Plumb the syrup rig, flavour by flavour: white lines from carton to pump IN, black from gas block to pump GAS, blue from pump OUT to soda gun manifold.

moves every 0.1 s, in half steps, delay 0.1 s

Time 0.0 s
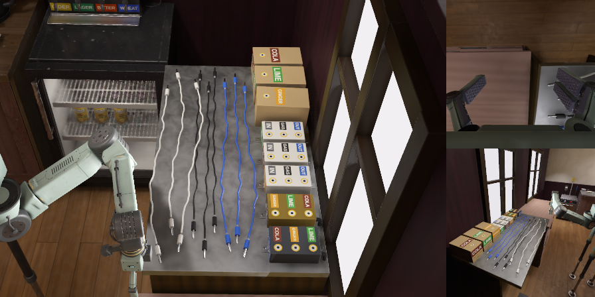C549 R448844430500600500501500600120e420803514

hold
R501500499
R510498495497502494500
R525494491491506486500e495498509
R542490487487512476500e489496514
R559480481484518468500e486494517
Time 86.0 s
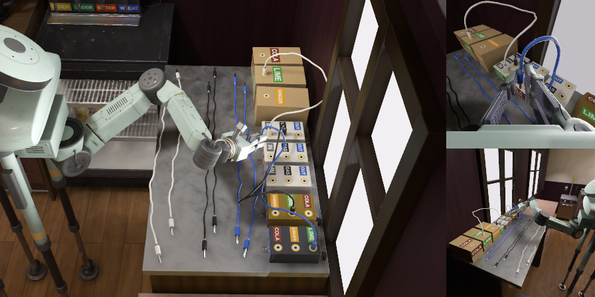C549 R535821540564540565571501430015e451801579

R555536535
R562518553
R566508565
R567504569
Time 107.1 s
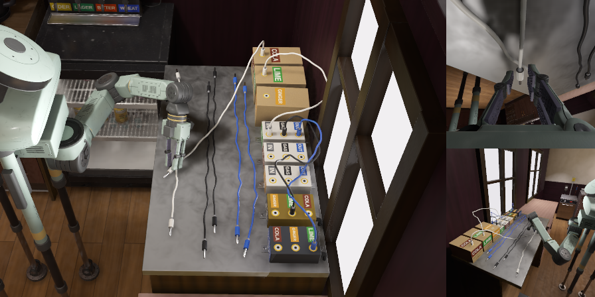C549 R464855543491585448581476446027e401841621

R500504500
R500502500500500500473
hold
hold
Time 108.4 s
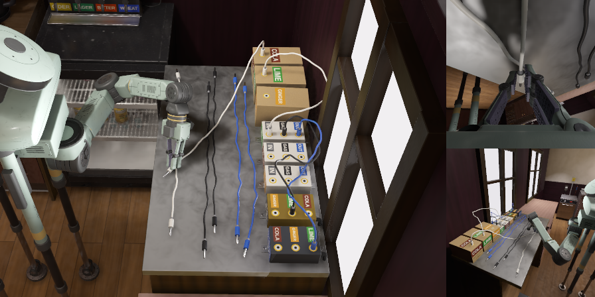C549 R464854543491585448580475446015e401841621

R508424494495518485500
R512410490494522480500
R515402487492526479500
R518400487494526478500
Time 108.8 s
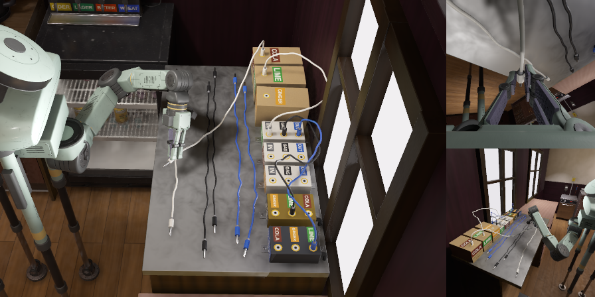C549 R466838542493584446570465437015e407834620

R521398487494524475500e525436485
R524400487494520475500e518430484
R528396488495518473500e525438479
R531402485496516475500e535452475
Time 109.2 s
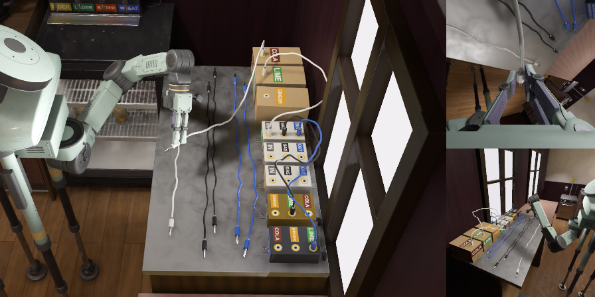C549 R470816539498583444550452428015e413821616

R534404485498512473500
R539404485498510473500
R543406486501508473500
R549410486502506472500
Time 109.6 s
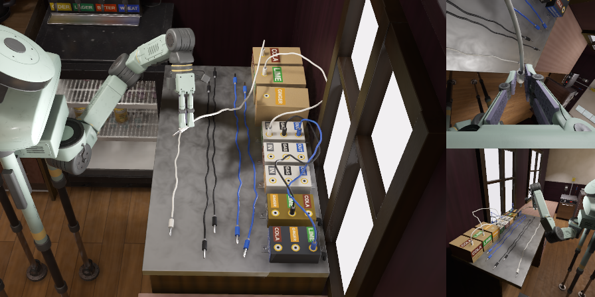C549 R478794536508581442531442424015e421809610

R555412486502504472500
R563416485503502473500
R572426485505500472500e531452450
R580442488506498470500e535466451
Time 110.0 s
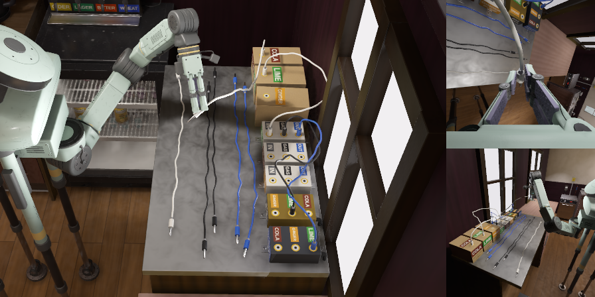C549 R489775533522579443516439422015e427795600

R586466493508496471500e531480461
R588492500509494473500
R582524506511494474500
R580548512513492474500
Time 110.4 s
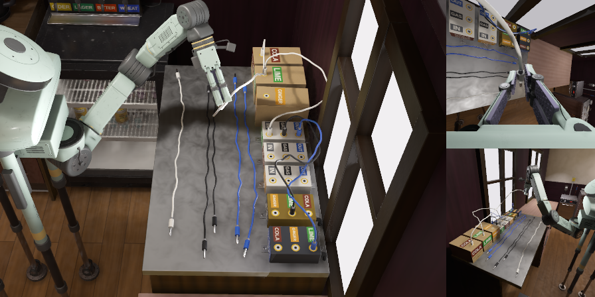C549 R506766531538576448505442419015e434790591

R567570516516492474500
R556584520518490473500
R545592523519490474500
R537596524522490474500
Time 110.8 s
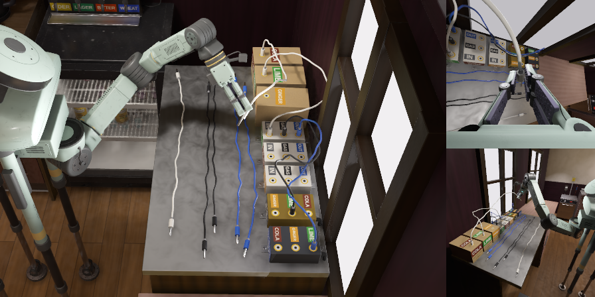C549 R521779534555573459499451413015e434798596

R530596523523488475500
R526594522523488478500e478546535
R523590522525488479500
R520588522526488478500
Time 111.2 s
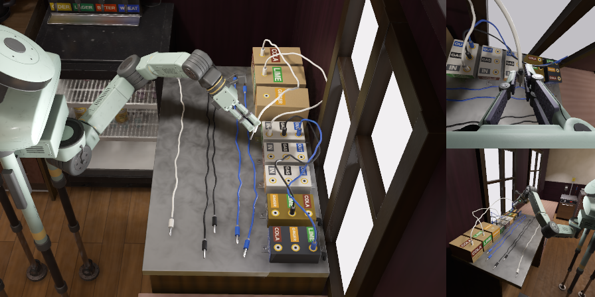C549 R528800539571566476499467406015e429808605

R515584522528488479500
R513582521529488481500
R520576519526488484500
R530566518524490487500
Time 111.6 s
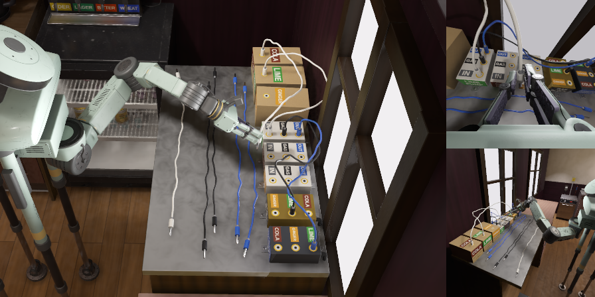C549 R532818544582557496504487401015e425813609

R539548514517492491500
R541532512511496494500
R536518506
R526508502
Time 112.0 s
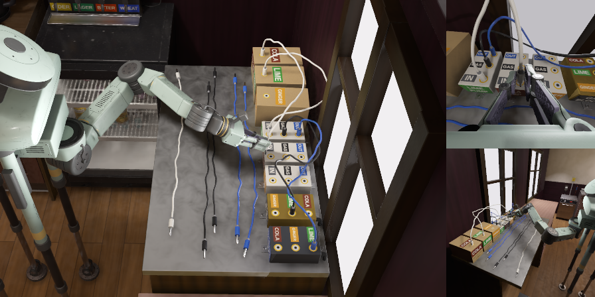C549 R540830547586551508509500400015e428816608

R513500501
hold
hold
R500500500
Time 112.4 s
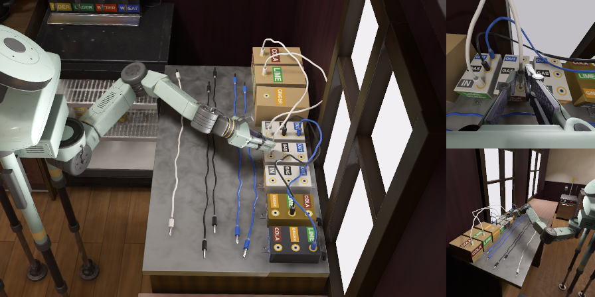C549 R544831547586550508509501400015e430817607

hold
hold
R499504501
R499510501500498497500
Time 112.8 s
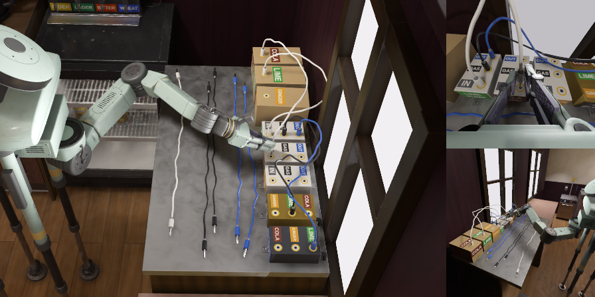C549 R544831547586550508509501400015e430817607

R500516500
R500520500
R500526500
R501532501499500501500
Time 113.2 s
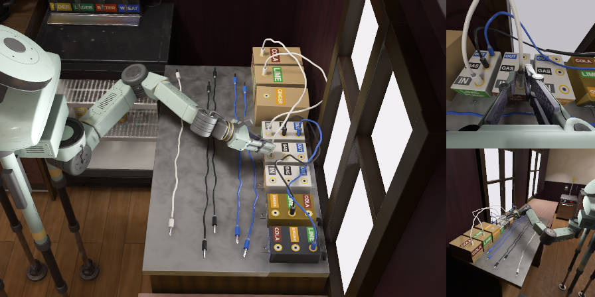C549 R544834547587549509510500401015e430819607

R503536500499500504500
R503542500500500506500
R503544500500500508500
R503544500499500510500
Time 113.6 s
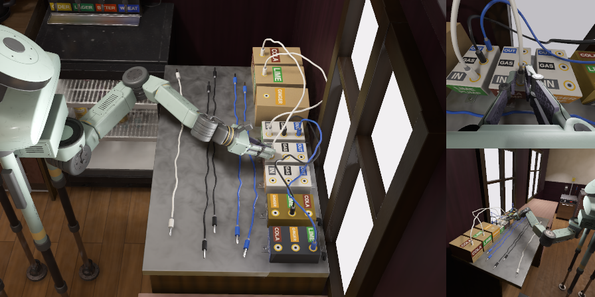C549 R544841547586550509510500401015e430822608

hold
R501528501500500506500
R500520500
R500510500502500504500
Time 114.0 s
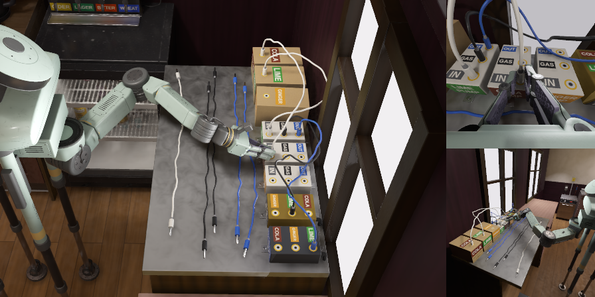C549 R544841547586550509510500401015e431823608

R500508500
R500506500501500501500
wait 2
R500504500500500500510
R499504501500500500509
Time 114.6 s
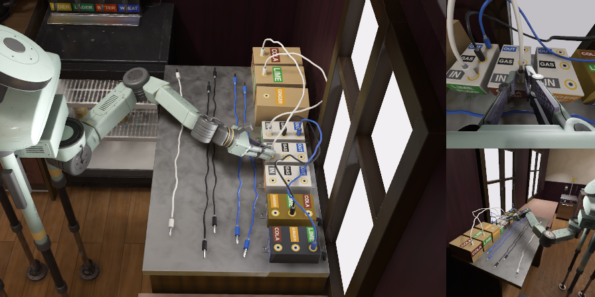C549 R544841547586550509510500401015e431823608

R494500500
R487498496e492486503
R474492489e489482503
R464484483500500500496e492488503
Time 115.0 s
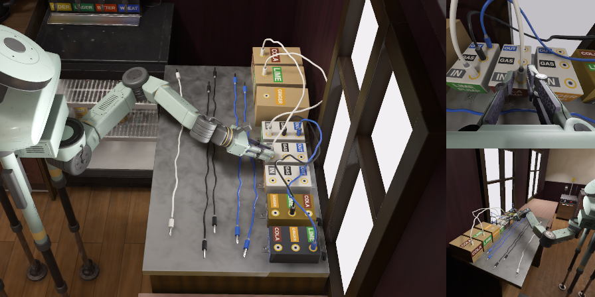C549 R543841547586550509510500401024e429822608

R468476464e505484494
R477472445500500503500e522470480
R492470424500502503500
R506468406500504503500
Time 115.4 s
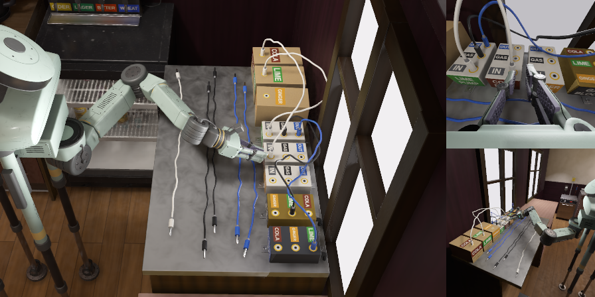C549 R536836540586550509510500401020e430818607

R513470402
R517468400500502503500
R524472410500502503500
R535480423499504501500
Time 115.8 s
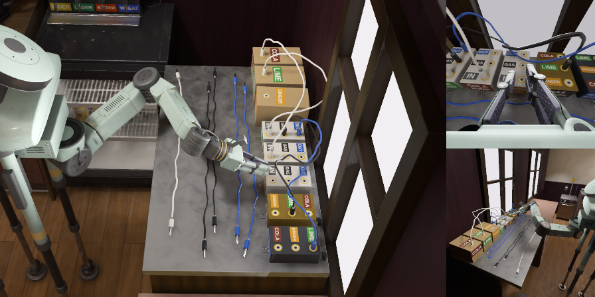C549 R538829519585552507508500400020e444811593

R549492436
R562500449500502500500
R570506461
R574510465
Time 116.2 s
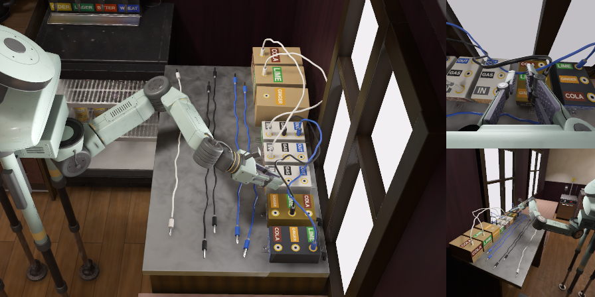C549 R549827504585553506507500400020e454810579

R575510461
R571508457
R566506450
R566506444
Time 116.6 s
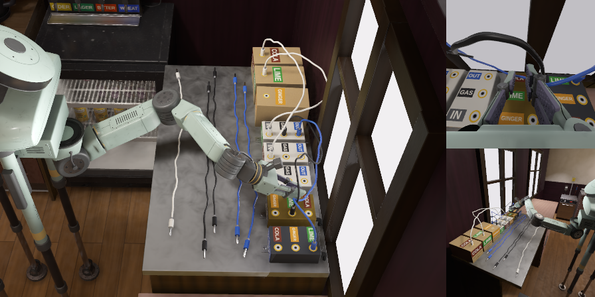C549 R564828496584553506507500400020e462812565

R559506446
R548504452
R525502468
R500498483
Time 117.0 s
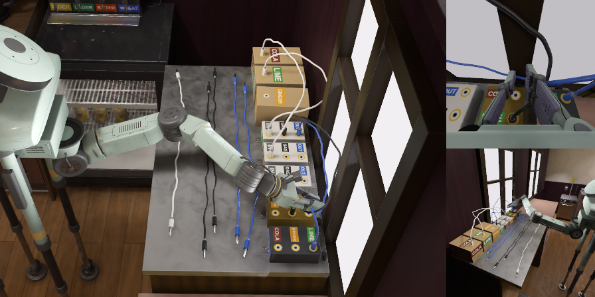C549 R577829485584553506507500400019e467814549

R465492502
R437486515
R414484524e477474569
R403484527
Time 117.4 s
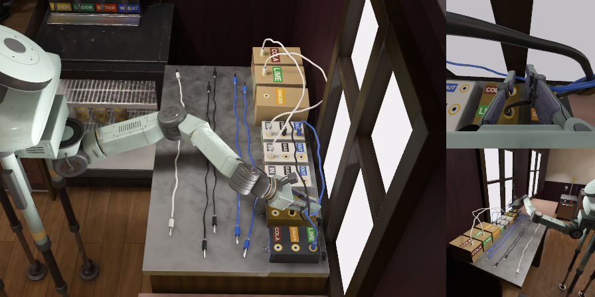C549 R568827484585552505506499400020e465811557

R409486527
R421488522
R442492514
R462494508
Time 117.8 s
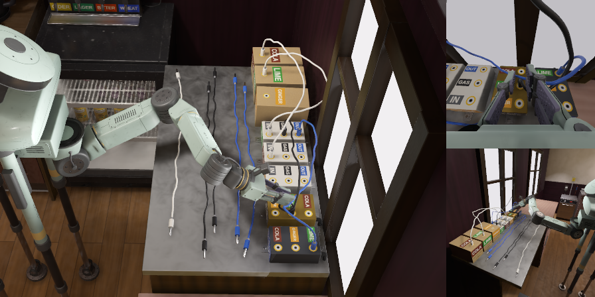C549 R551824489585552505506499400020e460807566

R482498505
hold
hold
R500500500
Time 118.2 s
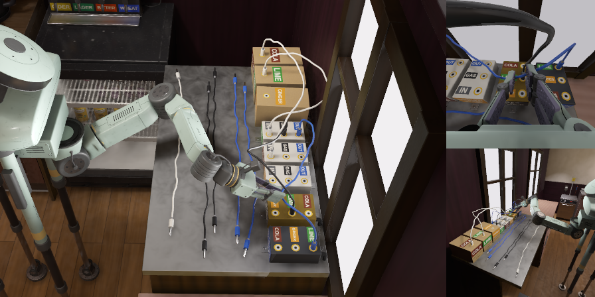C549 R546823490585552505506500400020e459806569

hold
hold
hold
hold
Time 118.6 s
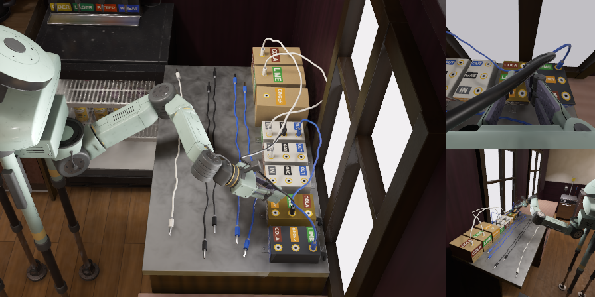C549 R546823490585553505506500400020e459806569

hold
hold
hold
hold
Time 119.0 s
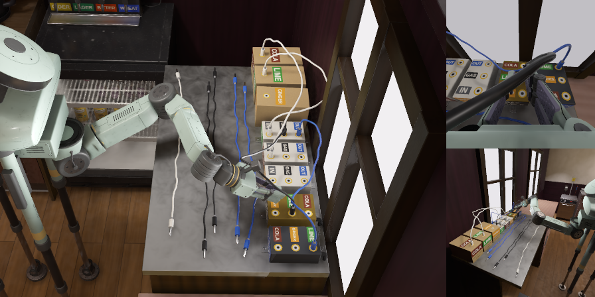C549 R546823490585553505506500400020e459806569

hold
R499500501
R492506503
R482512505
R466522509500498503500
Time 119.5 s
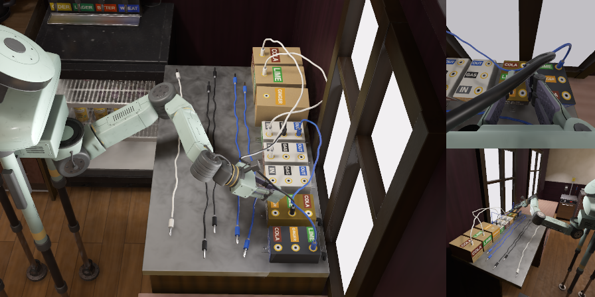C549 R545824490585553505506500400020e459806569

R451532514
R437540517500498506500
R430546522
R427548525500498506500
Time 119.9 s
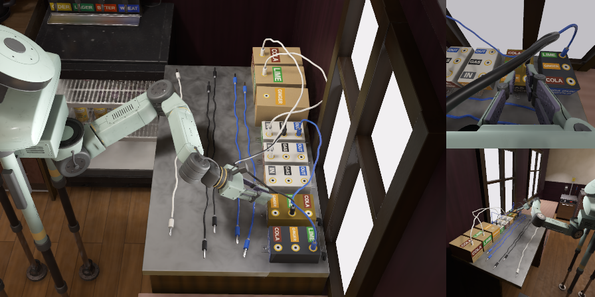C549 R535830493584554506507500400020e456808575

R429546529500500508500
R437538540500502508500
R445532553499504510500
R458524559499506513500
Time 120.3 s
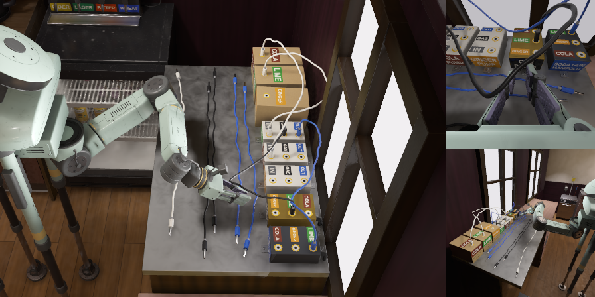C549 R520840500581558506507500400020e451811584

R472516556500508511500
R481510543500506508500
R488504527500504506500
hold
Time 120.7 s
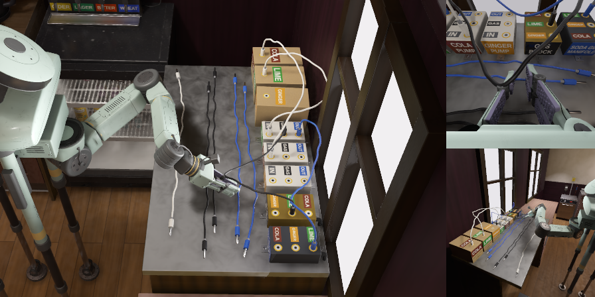C549 R513844511577564501502500400020e442815597

R499500504
hold
hold
hold
R508496500500500503500
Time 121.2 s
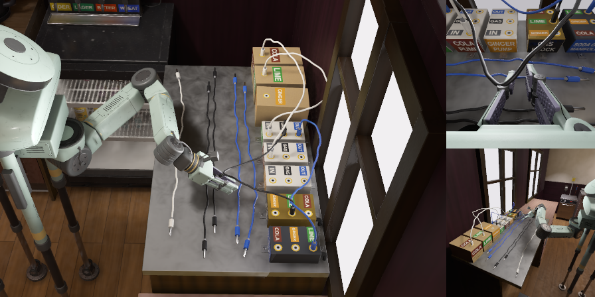C549 R512844513576564501501500400020e440816598

R520488499
R537476499499498504500
R551466499499498507500
R562458498500498508500
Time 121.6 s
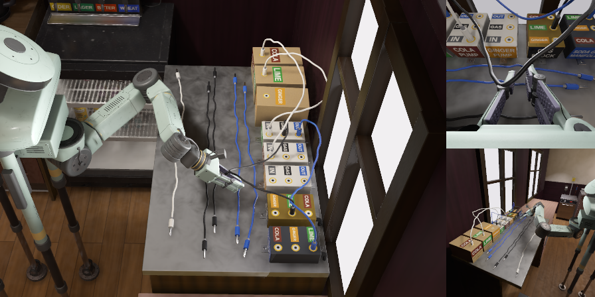C549 R518840513574567501502500400020e442814597

R572454499500496508500
R576454501500496508500
R579456501500498508500
R585464500499498507500
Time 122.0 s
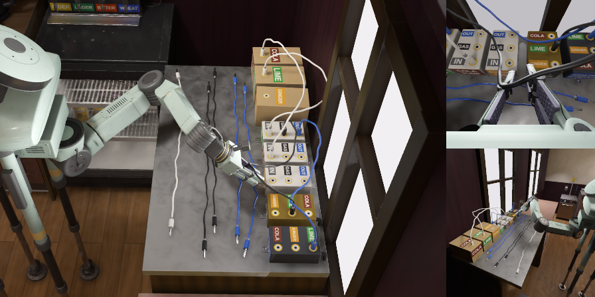C549 R534830513569572503504500400020e448810588

R589472502499496507500
R588480503500496506500
R592484504500496506500
R594486506500496506500
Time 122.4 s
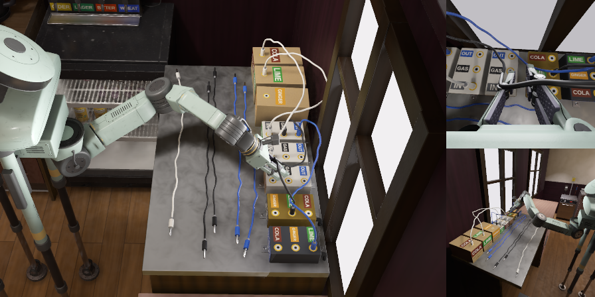C549 R553825513564577504507500400020e455807576

R592486504499496504500
R585486503500498503500
R569490502501498501500
R550494503501498501500
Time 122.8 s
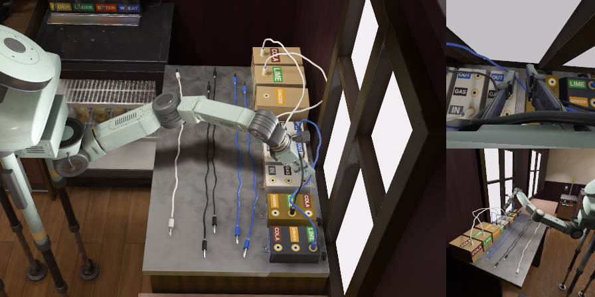C549 R572822514560580505509500400020e463806557

R533496503
R516498501
hold
R501500501
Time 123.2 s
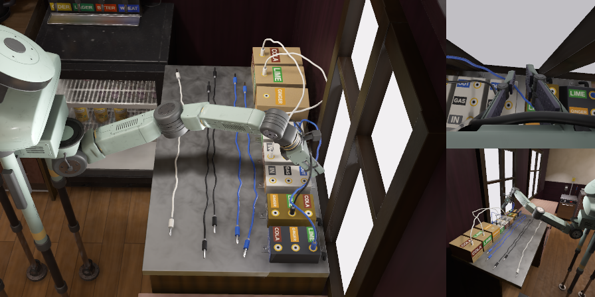C549 R578821514559580506509500400020e465805546

hold
R500500500
R500498494
R501496484500502497500
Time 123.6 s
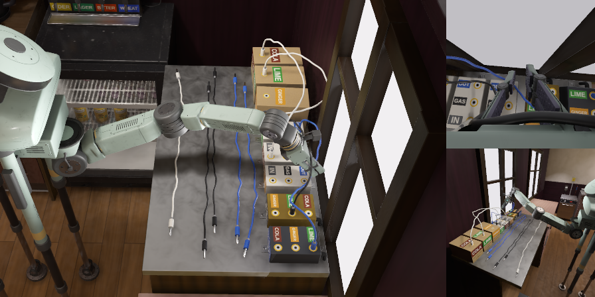C549 R578821514560580506510500400020e465805546

R499492469498504493500
R499486458497504492500
R501482446498506490500
R501480438497506489500
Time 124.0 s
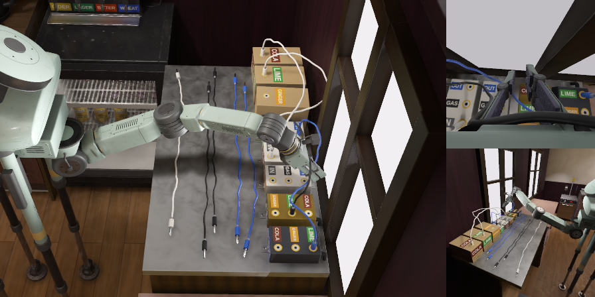C549 R578818507564577503507499400020e465805546

R499480434497506489500
R499478431498508487500
R501478432498508487500
R501480435497508486500
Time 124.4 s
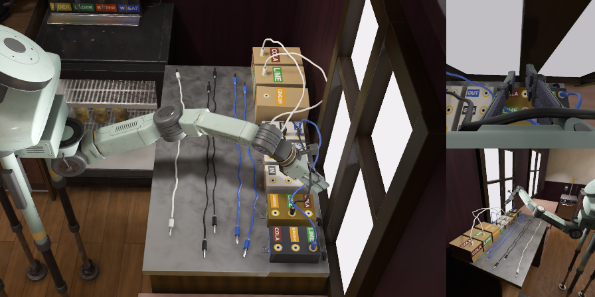C549 R578814492570571499501497400020e465804541

R501482443497508489500
R500486450497506492500
R500490465498504493500
R499494477
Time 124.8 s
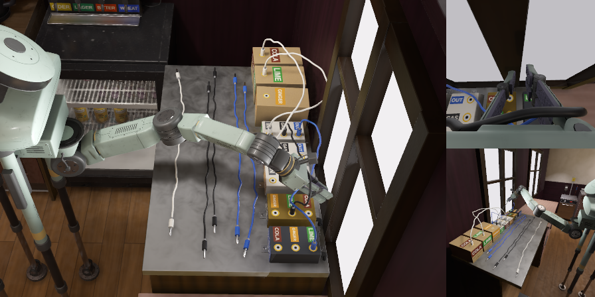C549 R578810481575565494496495400020e465803537

R500496489500502497500
hold
hold
R499502507499502501500
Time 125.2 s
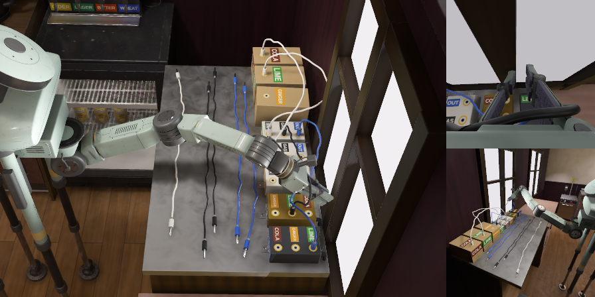C549 R578810479577564493495495400020e466803536

R499504518499506501500
R501506537499514501500
R501508551497520503500
R503512566494526503500
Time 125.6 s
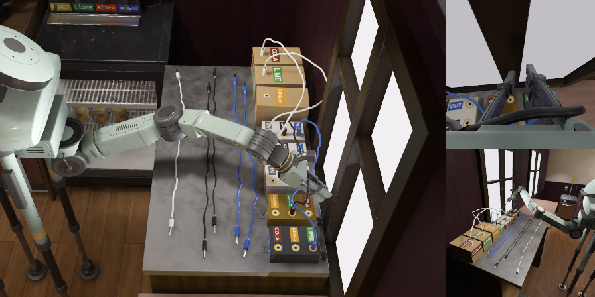C549 R578811484575564486487493401020e466805542

R502516576493532504500
R501516583493534504500
R501516581492532503500
R502514568493528502500
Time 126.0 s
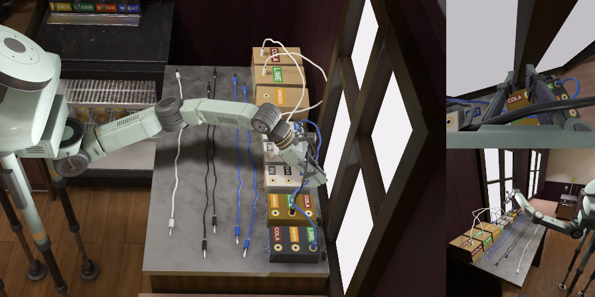C549 R578814502567565464463487408020e464813561

R502512559496524502500
R500508541497518503500
R499504527497510503500
R499502510
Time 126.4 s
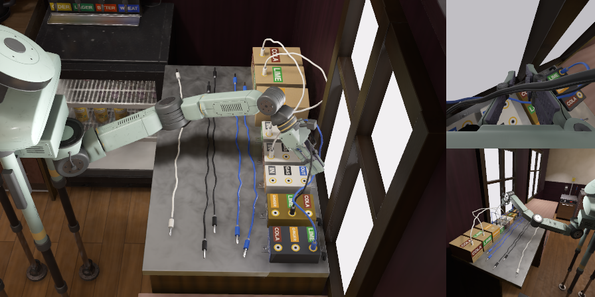C549 R578816512561564453451484414020e463816565

hold
hold
R501492499501502496500
R500482500501504493500
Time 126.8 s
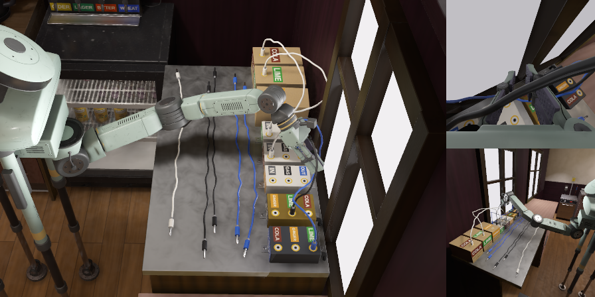C549 R578816513560564453450484415020e463816565

R500468503502506489500
R500454503505508486500
R501442501507510481500
R501438501505512477500
